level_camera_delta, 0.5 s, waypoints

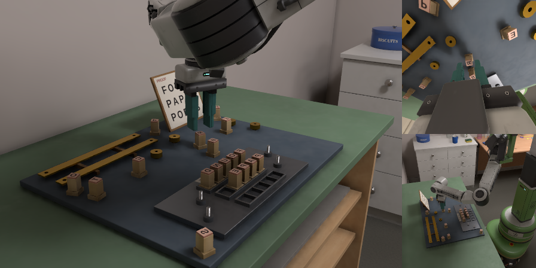R 0 313 877, 0 100 0, 87 0 50, 28. Base. Camera 385, 0 36 93, 100 0 0

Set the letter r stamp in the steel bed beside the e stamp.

R499524500 B500500500
